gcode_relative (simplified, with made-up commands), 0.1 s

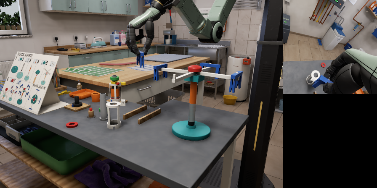R 293 622 313, 1 -1 -100, 76 65 0, 9, tips 19 42 149, 31 69 150, 9 70 150, -13 51 67. Base. Camera -190 1375 402, 52 -81 -28, -84 -54 0

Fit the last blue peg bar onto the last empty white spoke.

G91 G1 X-21.6 Y10.7 Z5.0 A-0.5 B0.2 C3.8 S0.0
M100 (thumb) 1.1 0.5 -0.3
M100 (ring) -1.0 1.7 -0.6
